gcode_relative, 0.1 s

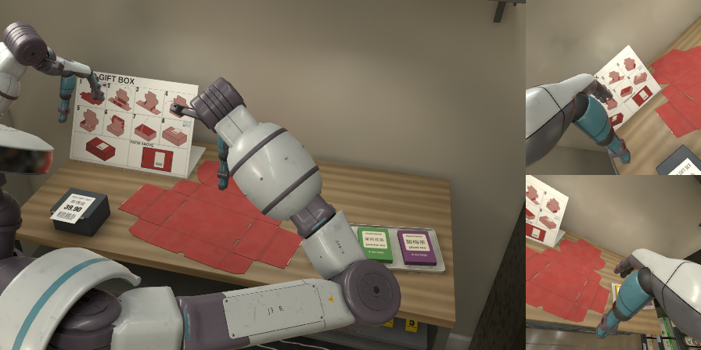R 643 -141 327, 0 0 -100, 100 0 0, 119, tips 21 -14 152, 30 130 154, 6 130 155. L 716 417 298, 0 0 -100, -100 0 0, 119, tips 22 14 152, 30 -130 154, 6 -130 154. Base. Camera -254 -667 1057, 72 37 -59, 47 -88 2

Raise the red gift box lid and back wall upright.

M100 (base) 1.7 2.9 -0.1
